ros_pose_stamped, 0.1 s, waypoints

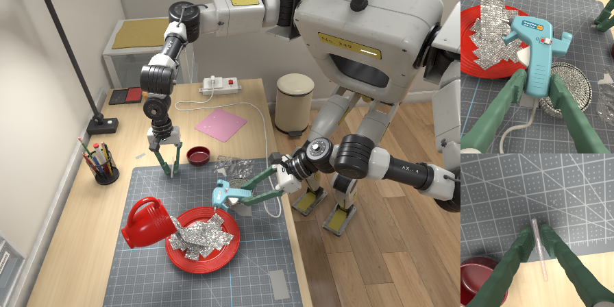R 739 -298 18, 12 13 -98, 71 -70 -1, 10. L 692 7 86, 54 -59 -60, -73 -68 2, 32. Camera 1135 388 837, -50 -50 -70, -67 74 -5
right_pose: {position: {x: 0.7394, y: -0.2984, z: 0.0178}, orientation: {x: -0.920, y: -0.382, z: -0.079, w: 0.037}}
right_gripper: {position: 0.0096}
left_pose: {position: {x: 0.6923, y: 0.0075, z: 0.0858}, orientation: {x: 0.823, y: -0.352, z: 0.407, w: 0.185}}
left_gripper: {position: 0.0317}

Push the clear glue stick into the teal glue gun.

right_pose: {position: {x: 0.7394, y: -0.2989, z: 0.0172}, orientation: {x: -0.922, y: -0.378, z: -0.080, w: 0.034}}
right_gripper: {position: 0.0160}
left_pose: {position: {x: 0.6915, y: 0.0080, z: 0.0861}, orientation: {x: 0.822, y: -0.356, z: 0.403, w: 0.185}}
left_gripper: {position: 0.0000}
